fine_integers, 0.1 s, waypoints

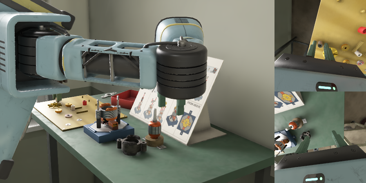R 414 -319 162, 0 0 -100, -12 -99 0, 75. L 415 383 21, 0 1 -100, 0 -100 -1, 26. Base. Camera -297 -1055 500, 60 75 -28, 78 -63 0
41438,-31947,16231,-31363,1818,-13,7470,41526,38314,2148,-31345,13,-22,2622,0,0,0

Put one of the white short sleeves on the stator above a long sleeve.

41416,-31890,16233,-31353,1747,-149,7470,41534,38304,2181,-31351,14,-30,1022,-27,-38,0
